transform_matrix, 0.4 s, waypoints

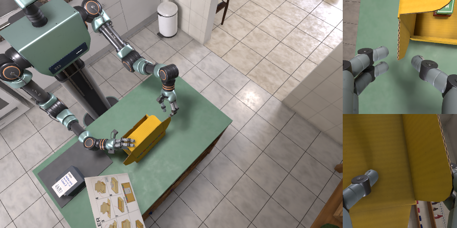R 656 -83 209, 78 61 14, -11 -9 99, 60, tips 0 -38 145, 12 41 147, -12 38 147. L 668 164 245, 26 -34 -90, -97 -6 -25, 30, tips 0 24 146, 12 -23 146, -12 -23 146. Base. Camera 1002 -160 1251, -28 30 -91, 74 67 -1
right matrix: -0.614 -0.113 0.781 0.656 0.790 -0.086 0.608 -0.083 -0.002 0.990 0.141 0.209; gripper: 0.060; thumb: 0.000 -0.038 0.145; index: 0.012 0.041 0.147; middle: -0.012 0.038 0.147
left matrix: -0.030 -0.966 0.256 0.668 -0.938 -0.061 -0.340 0.164 0.345 -0.250 -0.905 0.245; gripper: 0.030; thumb: 0.000 0.024 0.146; index: 0.012 -0.023 0.146; middle: -0.012 -0.023 0.146
base: 0.000 0.000 0.000

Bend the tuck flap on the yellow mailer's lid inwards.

right matrix: -0.614 -0.150 0.775 0.643 0.789 -0.112 0.604 -0.131 -0.004 0.982 0.187 0.216; gripper: 0.059; thumb: 0.000 -0.040 0.145; index: 0.012 0.034 0.147
left matrix: -0.030 -0.967 0.255 0.668 -0.938 -0.061 -0.340 0.164 0.344 -0.249 -0.905 0.244; middle: -0.012 -0.023 0.147
